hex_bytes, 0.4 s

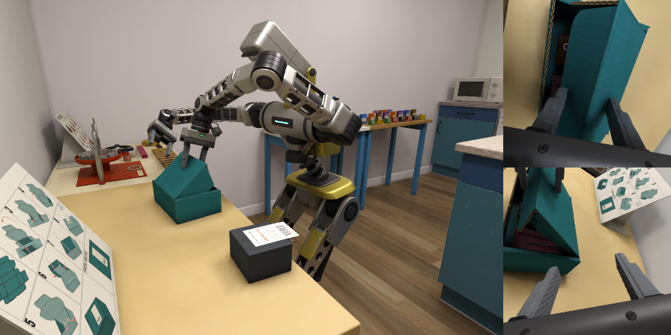R -359 253 1097, 9 44 -89, -61 -68 -40, 70. L -210 284 965, -26 95 -20, -78 -32 -54, 50. Base. Camera 432, 0 29 96, 100 2 0

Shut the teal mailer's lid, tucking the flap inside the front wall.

8008008008008008005C28056EC9155487EE7E58C0800800800
